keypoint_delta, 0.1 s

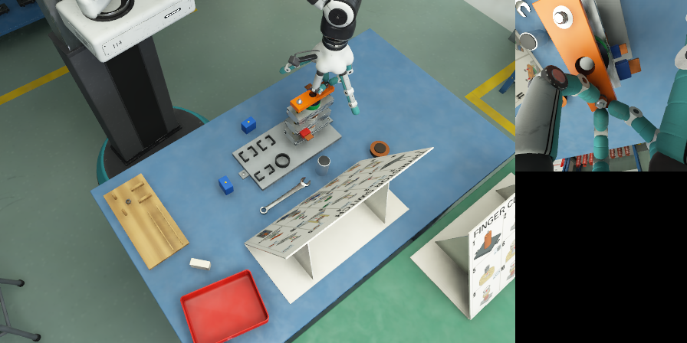R 179 830 727, 0 100 0, 61 0 80, 17, tips 0 -16 133, 113 -37 129, 10 13 133, -10 13 133, -111 -36 130. Base. Camera 1025, 0 87 49, 100 0 0

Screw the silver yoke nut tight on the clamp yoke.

R500500500515500493485500507t500500500i500500500m500500500r500500500l497500497 B500500500
